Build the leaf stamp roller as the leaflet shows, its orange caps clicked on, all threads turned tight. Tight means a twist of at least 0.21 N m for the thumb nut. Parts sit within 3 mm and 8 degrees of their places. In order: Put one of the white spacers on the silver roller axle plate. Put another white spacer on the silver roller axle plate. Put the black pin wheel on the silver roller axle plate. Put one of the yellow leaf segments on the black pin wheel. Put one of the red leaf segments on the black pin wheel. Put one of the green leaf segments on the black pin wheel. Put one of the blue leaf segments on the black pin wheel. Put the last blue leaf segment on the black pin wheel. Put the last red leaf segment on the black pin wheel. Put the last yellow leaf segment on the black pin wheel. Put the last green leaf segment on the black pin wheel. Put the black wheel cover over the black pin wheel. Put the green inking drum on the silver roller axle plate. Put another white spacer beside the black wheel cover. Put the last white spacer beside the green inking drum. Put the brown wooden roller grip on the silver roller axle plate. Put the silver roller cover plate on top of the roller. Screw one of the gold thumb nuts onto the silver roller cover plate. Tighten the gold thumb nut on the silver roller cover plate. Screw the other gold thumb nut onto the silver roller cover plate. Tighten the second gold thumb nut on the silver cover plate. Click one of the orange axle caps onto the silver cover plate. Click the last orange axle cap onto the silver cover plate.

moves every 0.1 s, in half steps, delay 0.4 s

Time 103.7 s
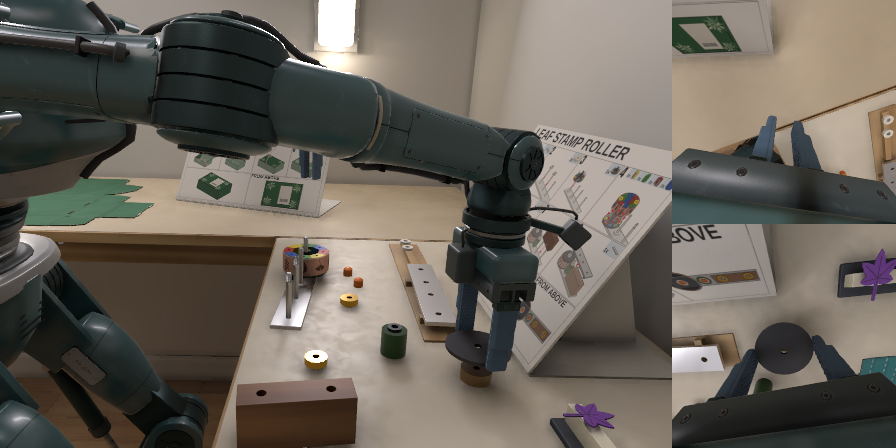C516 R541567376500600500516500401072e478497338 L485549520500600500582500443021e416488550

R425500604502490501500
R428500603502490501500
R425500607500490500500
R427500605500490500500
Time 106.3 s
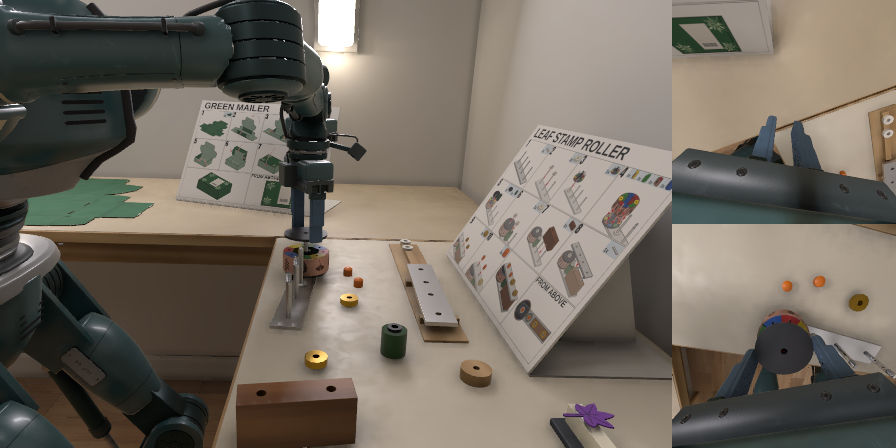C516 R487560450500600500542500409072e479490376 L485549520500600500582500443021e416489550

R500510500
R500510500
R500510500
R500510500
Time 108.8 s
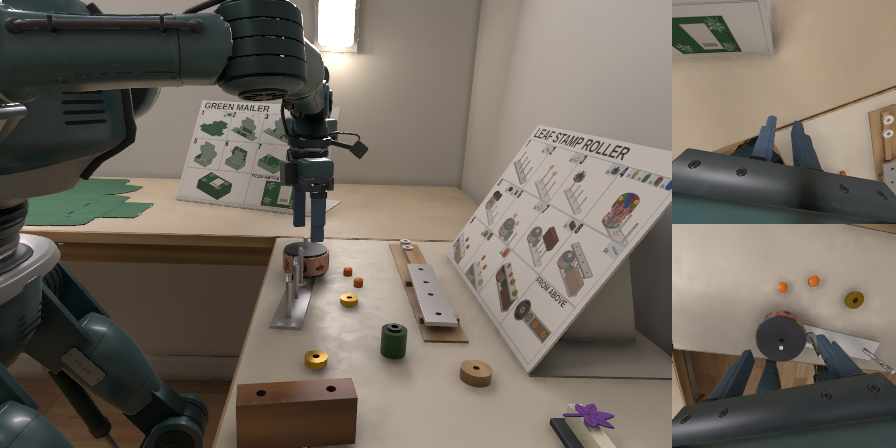C516 R488557448500600500535500406082e479489375 L485549520500600500582500443021e416489550

R548500397500586500500e489488416
R549500395500586500500e484486419
R548500397500584500500
R548504397500584500500
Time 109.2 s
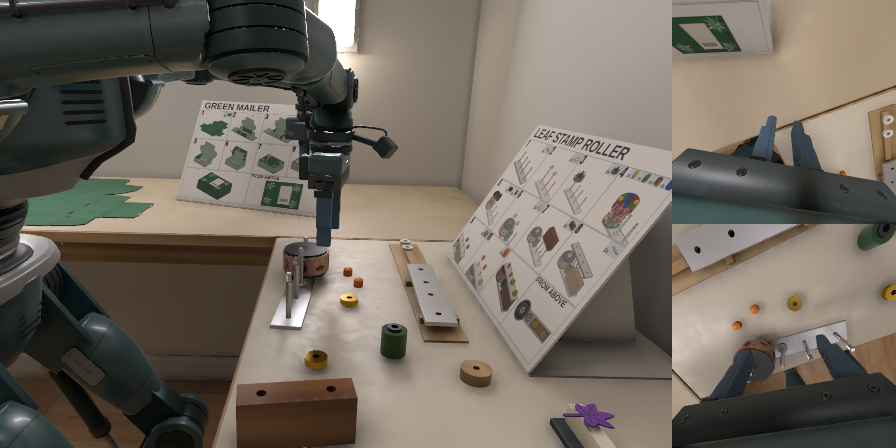C516 R498554428500600500478500402082e480485358 L485549520500600500582500443021e416489550

R546506400500582500500
R540514416498570499500
R530526434498556499500
R520532456500540500500
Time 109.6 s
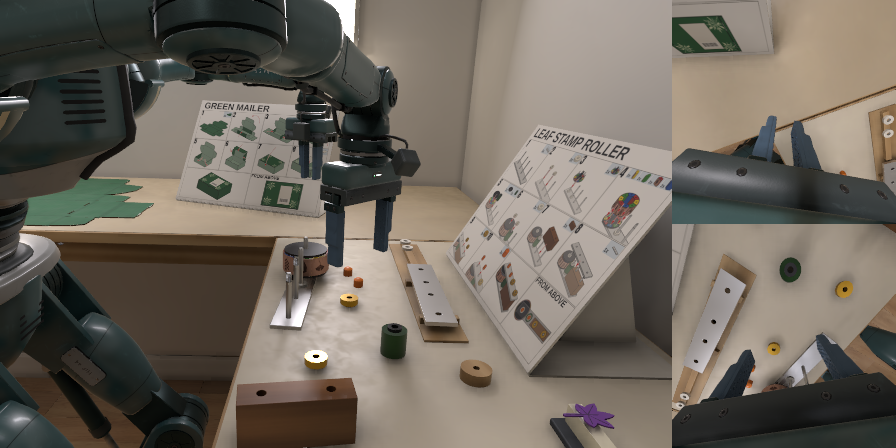C516 R509554406500600500424500435082e477483340 L485549520500600500582500443021e416489550

R511528476500524500500
R506518492500510500500
R502508497
hold
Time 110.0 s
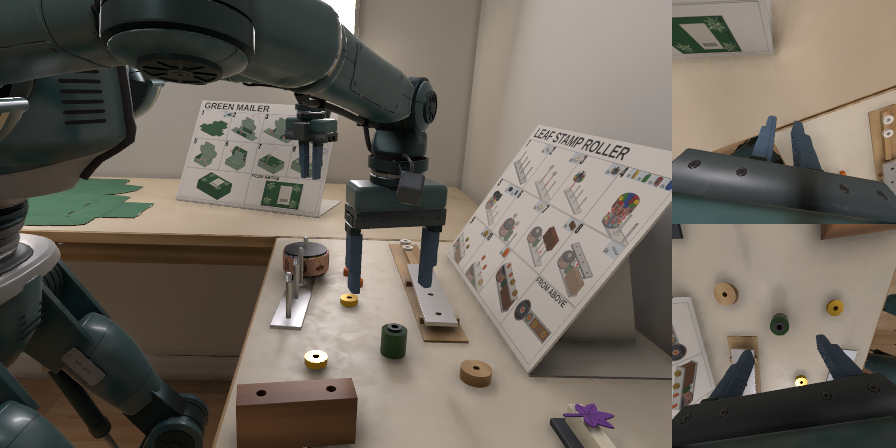C516 R517558389500600500402500478082e474485330 L485549520500600500582500443021e416489550

hold
hold
R500504500500500500495
R500510500
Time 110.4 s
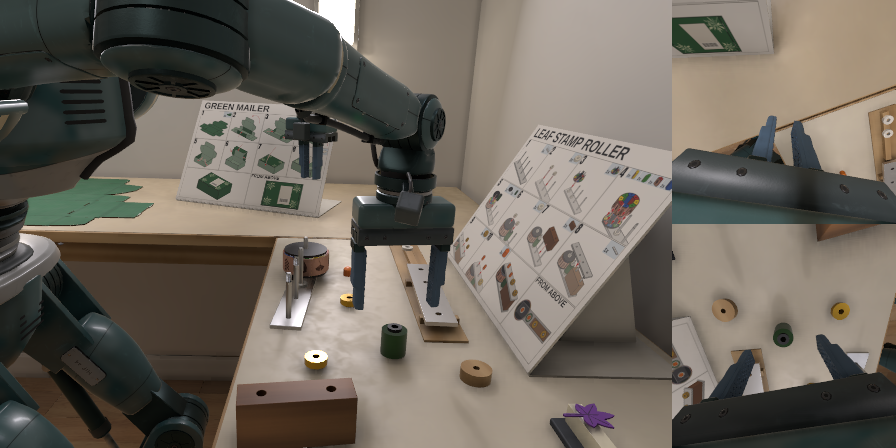C516 R518561387500600501401500485082e474487328 L485549520500600500582500443021e416489550

R502516501500500500495
R502516501
R500516500498500499495
R500516500
R500518500500500500495
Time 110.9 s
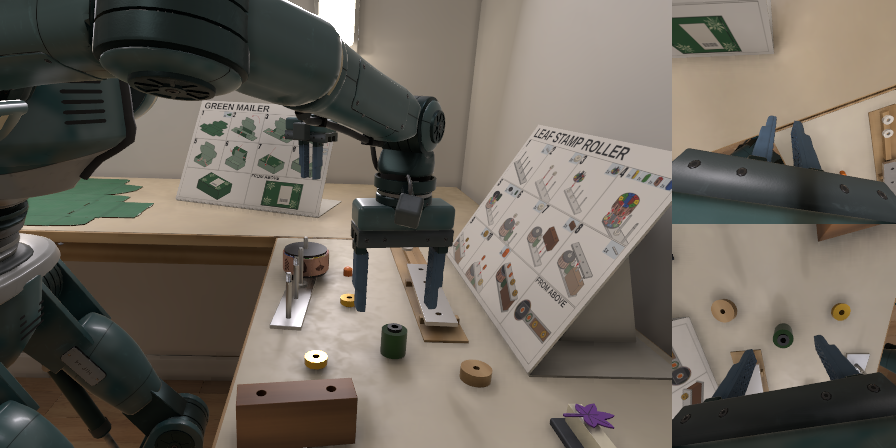C516 R518562387500600501401500485077e474488328 L485549520500600500582500443021e416489550

R501522498
R500532500500500500495
R500538500
R500532500500500500495
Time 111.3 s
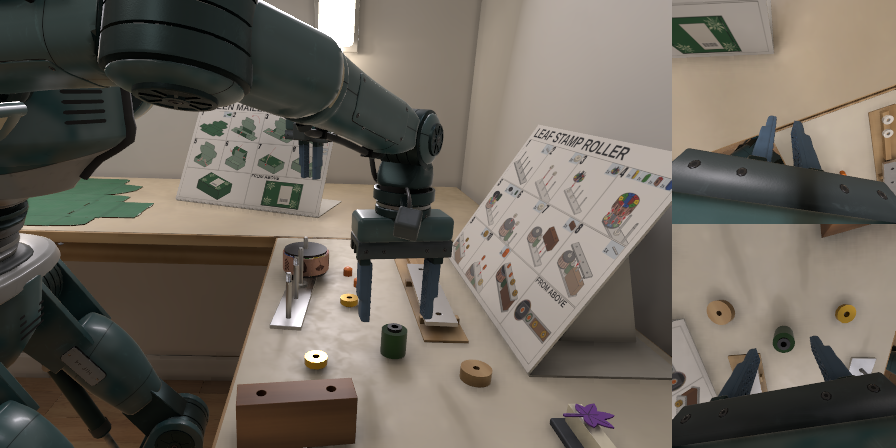C516 R518566387501600500401500485067e474489329 L485549520500600500582500443021e416489550

R500522500e503502507
R500510500500500500495e502500504
Re500502500
R500500500500500500495
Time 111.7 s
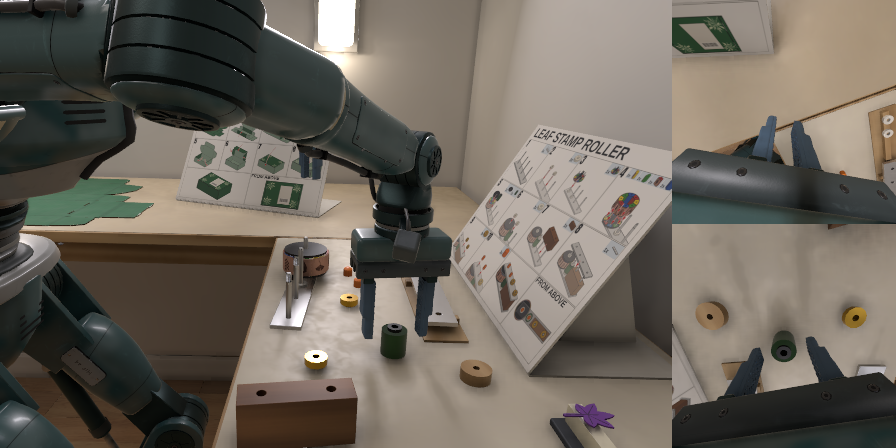C516 R518572387500600500401500485057e475493330 L485549520500600500582500443021e416489550

hold
R500500500500500500460
R500500500500500500460
R500500500500500500466
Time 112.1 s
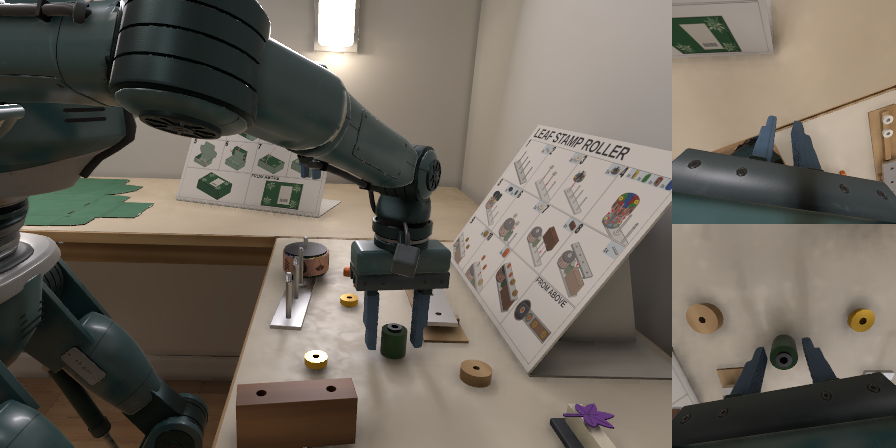C516 R518575387500600500401500485047e475493331 L485549520500600500582500443021e416488550

hold
R500498500
R500490500
R500476500
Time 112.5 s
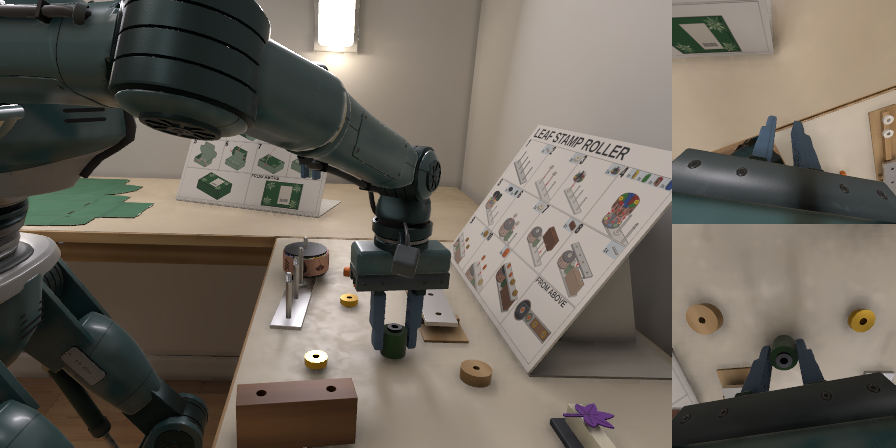C516 R518575387500600500401500485031e475494331 L485549520500600500582500443021e416488550

R500452500
R499430502
R491416513
R481414528500502500500
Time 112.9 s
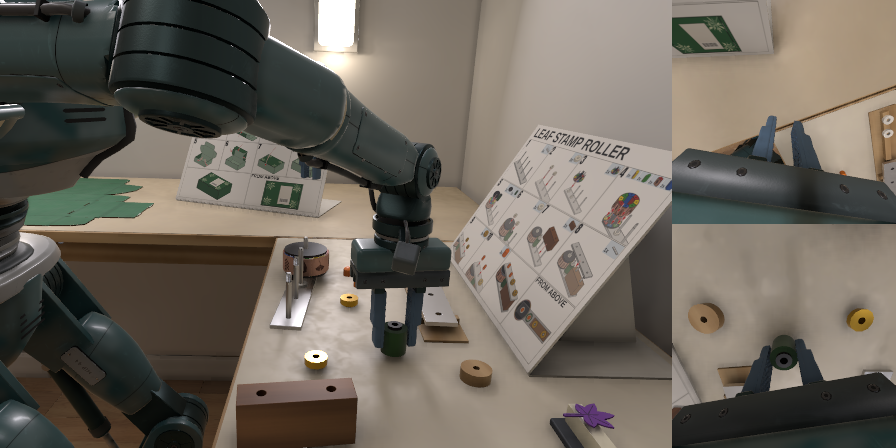C516 R518574387500600500401500485030e475493330 L485549520500600500582500443021e417488550

R466434554e503458521
R453460577499502502500
R446482587499504502500
R445494588
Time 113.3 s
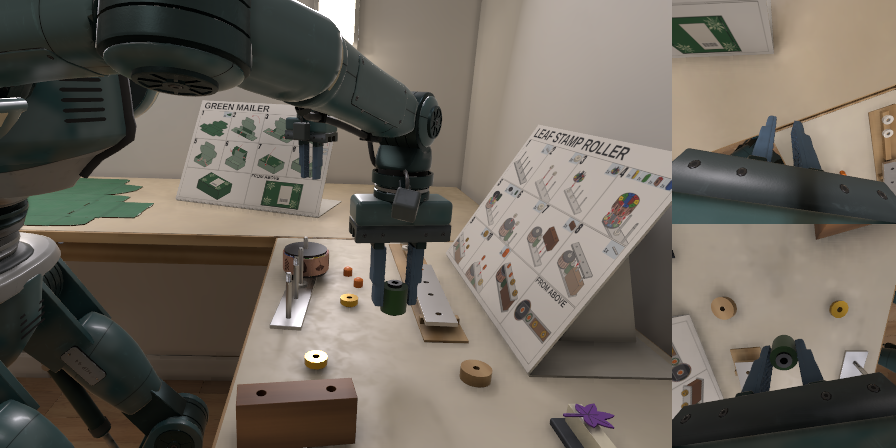C516 R517558389500600500401500485030e474487329 L485549520500600500582500443021e417488550

R443500587
R442500589500502500500
R445502588
R446502587503502499500
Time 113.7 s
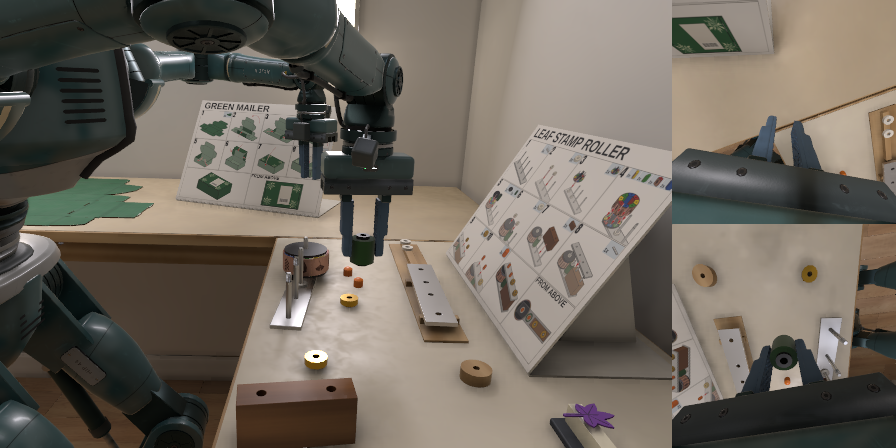C516 R506551405500600499401500488030e476480336 L485549520500600500582500443021e416488550

R451510576503502499500e505496564
R460518562500502500500
R474518543
R484514523
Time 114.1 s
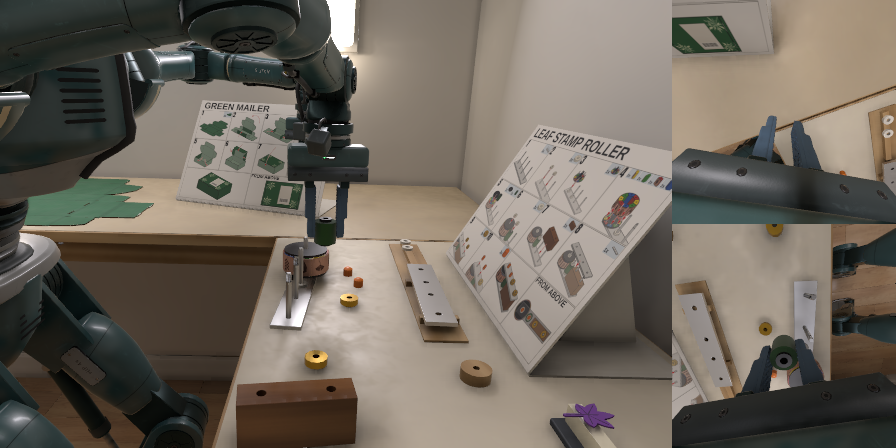C516 R494551424500600499401500489030e479479350 L485549520500600500582500443021e417488550

R494508508
hold
hold
hold
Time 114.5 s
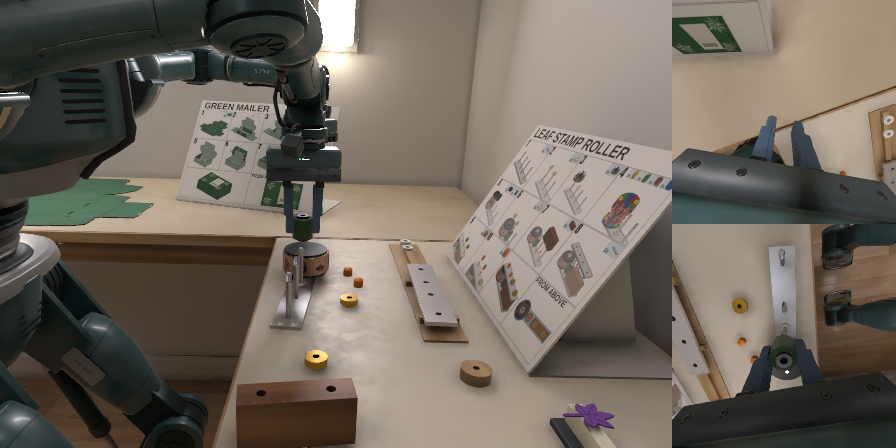C516 R486554435500600499400500490030e479479362 L485549520500600500582500443021e416488550

R501502498
R502506497
R502510497
R500512500
R500512500
R500510500
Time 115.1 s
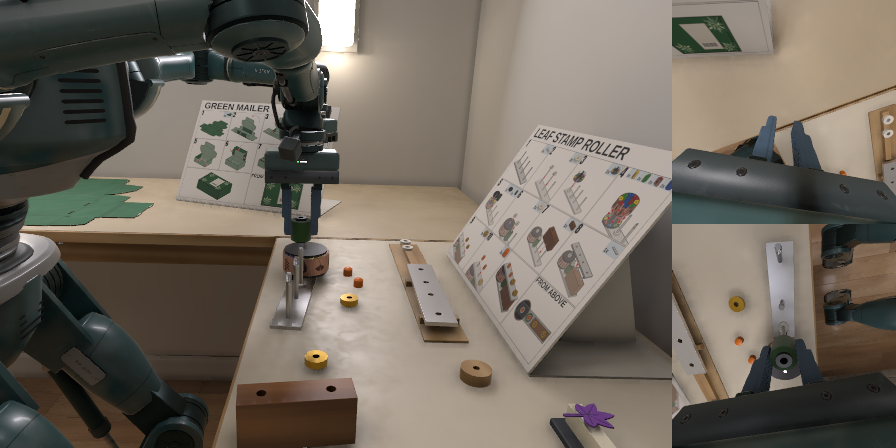C516 R485555436500600500400500490030e479480363 L485549520500600500582500443021e416488550

R500506500
hold
hold
hold
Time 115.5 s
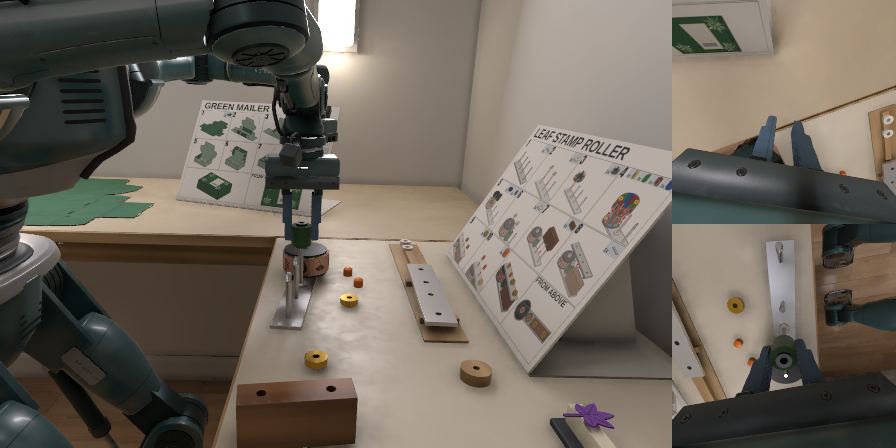C516 R486557435500600500400500490030e480481363 L485549520500600500582500443021e416488550

R500510500
R500522500
R500536500
R502546501
R502548501
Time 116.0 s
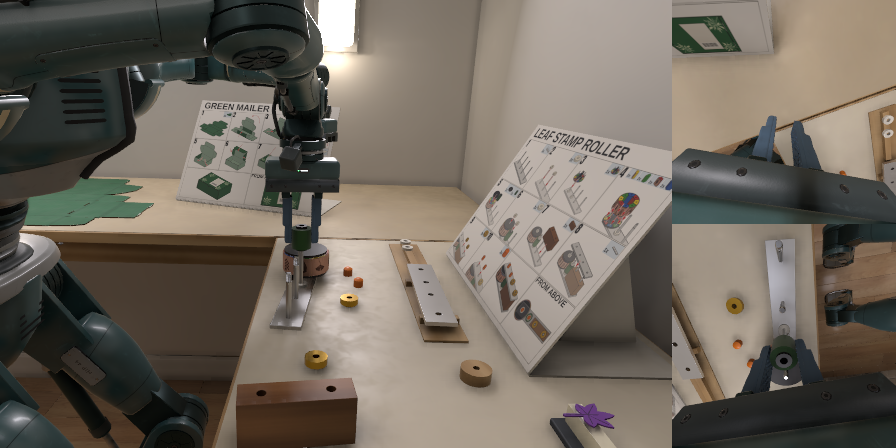C516 R486558435500600500400500490030e480482363 L485549520500600500582500443021e416488550

R500540500
R499528502
R499516502
R500508500
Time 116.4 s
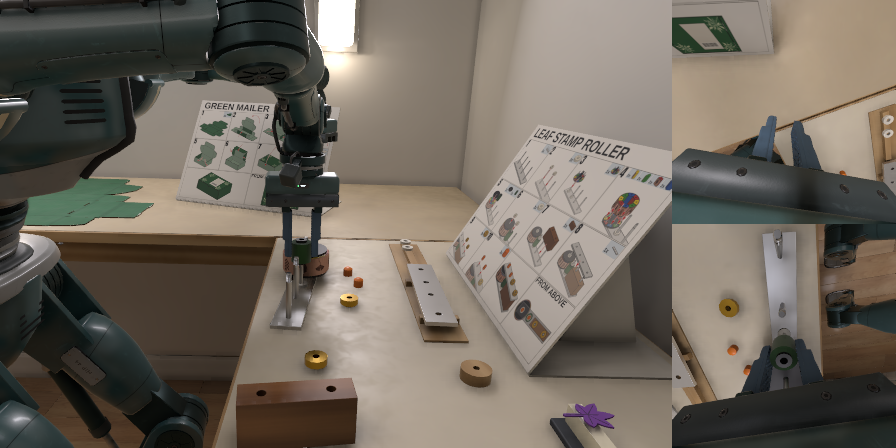C516 R486565435500600500400500490030e480486364 L485549520500600500582500443021e416488550

hold
hold
hold
R500498500500500500510 L511500491500496500509
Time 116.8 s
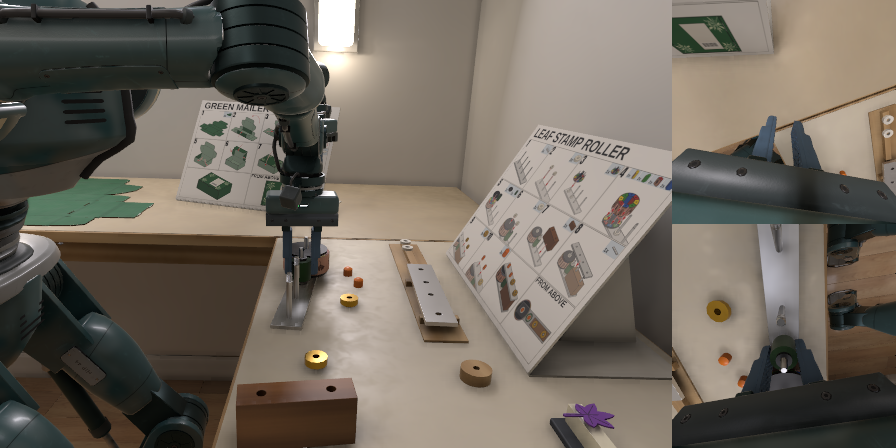C516 R486572436500600500400500490030e480489365 L485549520500600500582500443021e416488550

R500496500 L525500481500494500500
R500486500 L545500463500488500500e554476481
R500470500 L563500446499482502500e577468468
R500442500 L577498436500478500500
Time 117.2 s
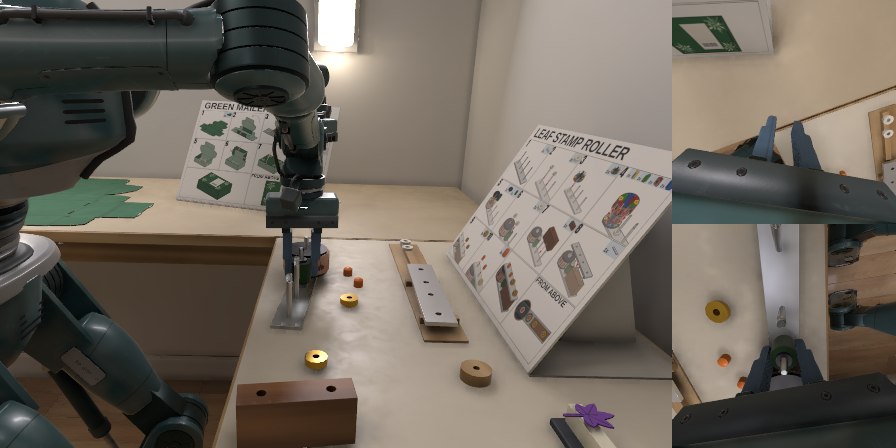C516 R486572436500600500400500490031e480490365 L485549520500600500583500444022e416488550

R500422493 L580500431500478500500
R500426457 L584500429498476499500
R503448413 L585500427498476499500
R505470385 L585502427500476500500
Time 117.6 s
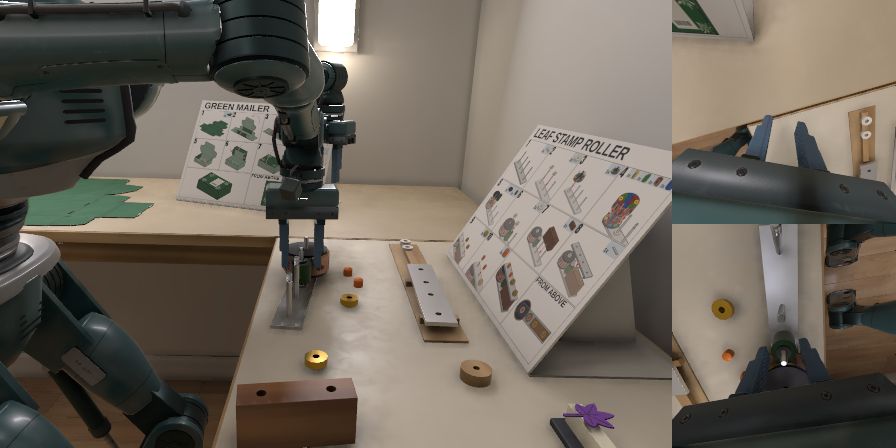C516 R486567436500600500400500490040e480488365 L496549511499600500588500453030e428484545

R505486375e473482380 L581510430500478500500
R504494370e462488378 L579526433499476497500
R505494371e453494381 L576540438499476497500
R505496371e444500387 L559552453500480500500
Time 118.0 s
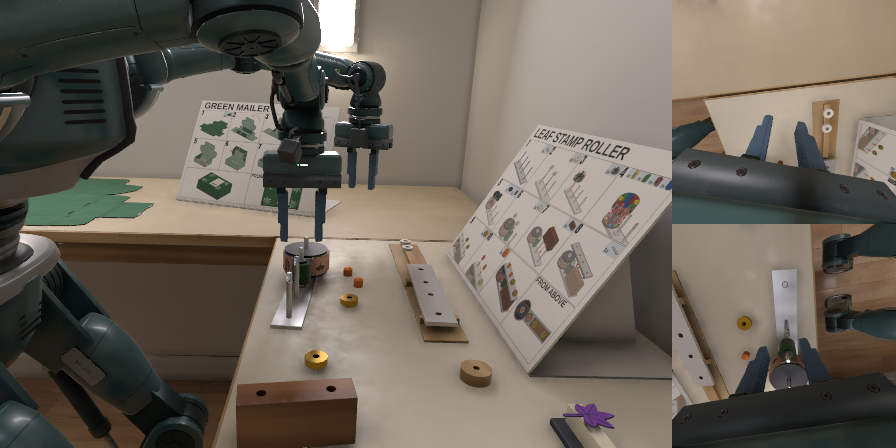C516 R487553423500600500400500490040e479479353 L515549496499600500595501469030e448481533

R505494371e435504393 L538556468500484500500
R504494372e427510400 L522546486501490498500
R504492372500500500500e419512406 L511532495
R504494372e417516420 L503516499
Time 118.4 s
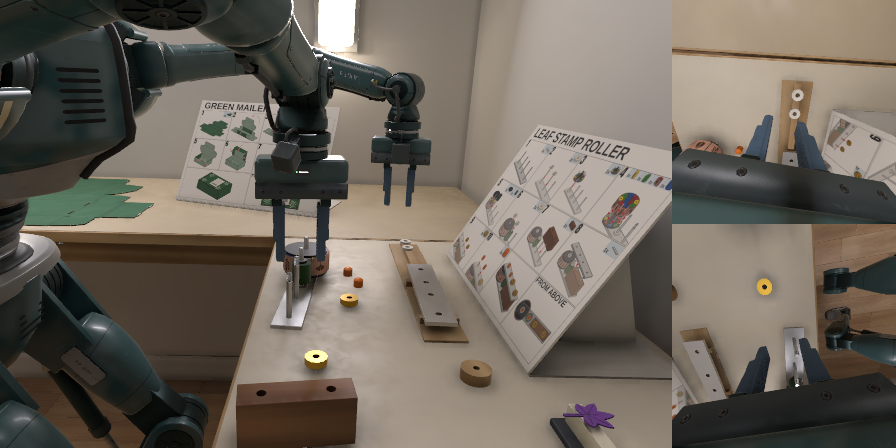C516 R488552396500600500400500490040e472477328 L532556483499600500599501486030e464484516

R505494378e419516433 L500504500498500499500
R505494392
R503494410
R501498438499500502500
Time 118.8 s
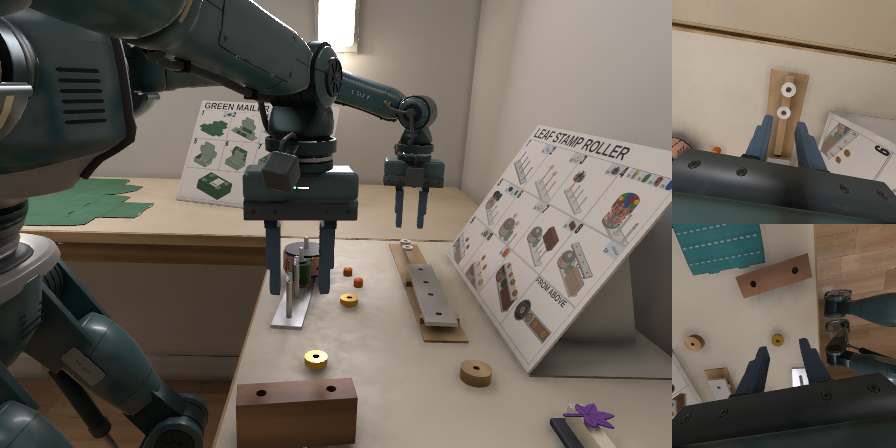C516 R490550368500600501400501490040e456479305 L536565480499600500600501492030e469490508

R501500462
R502500482
hold
hold
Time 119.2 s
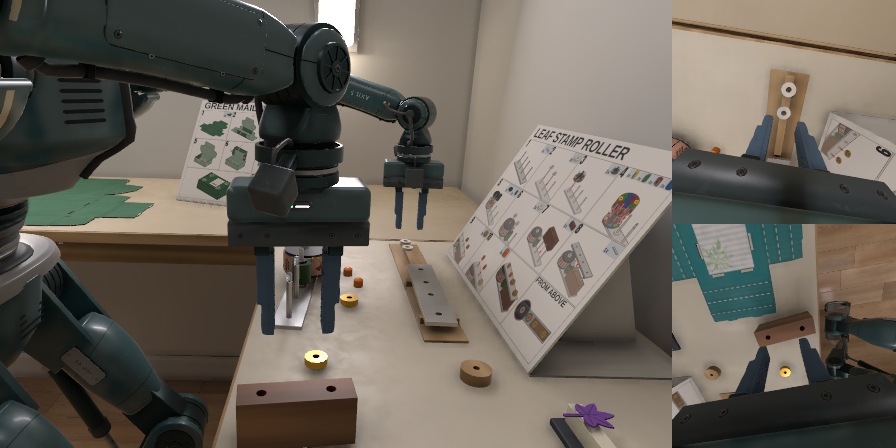C516 R491549346500600501400500490040e440483292 L536565480500600499600500492030e469490508

hold
L500516500
L501532498
L501542498
L498542499
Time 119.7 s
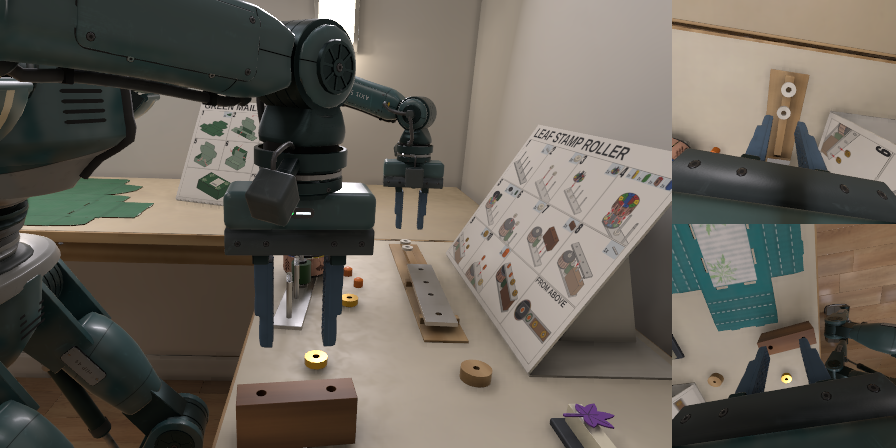C516 R491549343500600500400500490040e437484291 L536565480500600499600500492030e469490508

L499536502
L500524500
L500510500
hold
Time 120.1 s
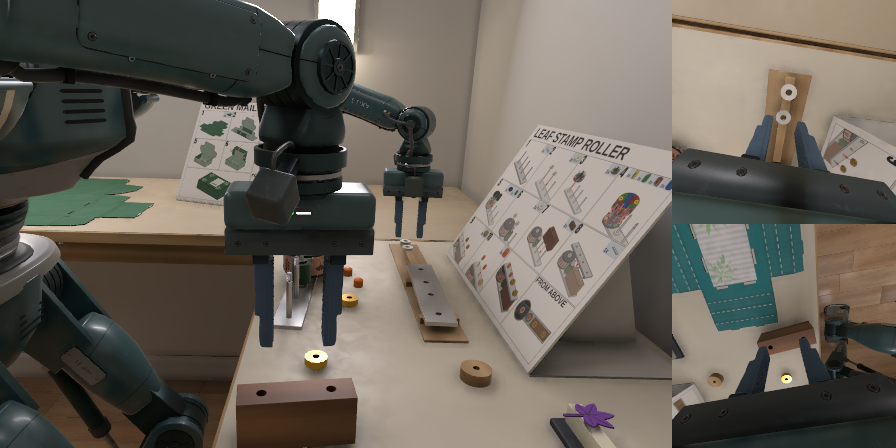C516 R491549343500600500400500490040e437484291 L536570479500600499600500492030e470493507

hold
L500500500
L500500500501500498497
hold
